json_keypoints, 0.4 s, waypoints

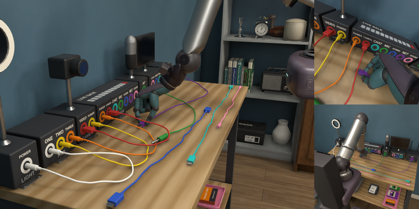R 564 107 814, 4 29 -96, 99 -13 0, 1, tips 16 35 123, 16 59 124, 6 43 64, -9 41 57, -22 41 52. Base. Camera 184 998 1196, 33 -89 -32, -94 -35 0
{"arm": {"points": [559.6, 71.8, 928.4, 553.5, 108.0, 813.7, 574.5, 105.2, 813.7], "thumb": [15.8, 34.9, 122.6], "index": [16.1, 58.9, 123.6], "middle": [6.5, 43.4, 63.7], "ring": [-9.5, 40.7, 57.3], "little": [-21.6, 40.8, 51.8]}, "base": [0.0, 0.0, 0.000]}

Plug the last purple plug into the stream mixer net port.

{"arm": {"points": [556.0, 49.8, 949.7, 550.4, 85.9, 835.0, 570.5, 83.3, 834.9], "thumb": [16.9, 42.0, 120.6], "index": [17.2, 51.8, 121.6], "middle": [6.5, 44.4, 63.0], "ring": [-10.1, 43.3, 55.7], "little": [-21.6, 41.7, 51.0]}}
